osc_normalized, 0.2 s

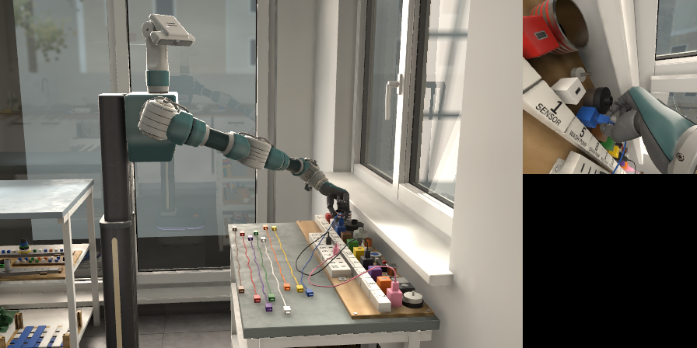R 693 43 883, 1 -62 -78, 100 1 1, 5, tips 17 33 125, 15 60 126, 7 45 64, -10 42 58, -22 41 53. Base. Camera 187 -1806 1434, 11 97 -20, 99 -11 1

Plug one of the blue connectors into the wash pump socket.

[0.003, 0.010, -0.013, 0.097, -0.002, 0.014, 1.00, 0.008, 0.009, -0.001, 0.000, -0.007, -0.001, 0.000, 0.000, 0.000, 0.000, 0.006, -0.006, 0.000, 0.000, 0.000, 0.000, 0.000, 0.000]
